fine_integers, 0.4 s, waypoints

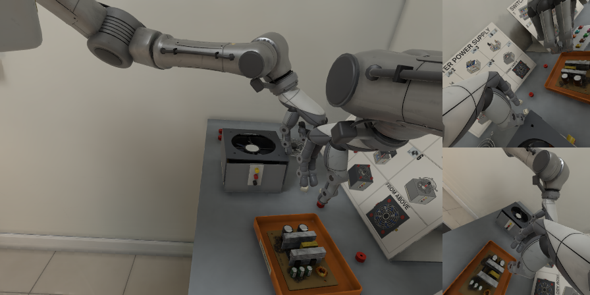R 401 -349 154, 0 0 -100, 62 79 0, 28, tips 15 28 134, 26 73 135, 7 73 135, -11 44 71. L 556 -250 116, 0 0 -100, -31 95 0, 11, tips 15 -29 134, 17 -65 136, 7 -47 80, -11 -43 71. Base. Camera -1 -447 438, 69 52 -50, 63 -77 7
40143,-34893,15364,-10264,-29677,-31,2844,1490,2843,13434,2604,7315,13545,709,7300,13497,-1067,4362,7144,55598,-25002,11558,-4943,31022,-44,1111,1500,-2912,13445,1673,-6544,13583,690,-4743,7998,-1083,-4343,7141,0,0,0

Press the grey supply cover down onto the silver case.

40178,-34916,15321,-10263,-29676,-33,2833,1519,2819,13430,2601,7359,13547,705,7214,13491,-1067,4353,7103,55229,-24478,10518,-4943,31026,-34,9,1612,-3584,13453,1843,-5581,13595,685,-4746,8010,-1081,-4342,7150,3,-4,-1
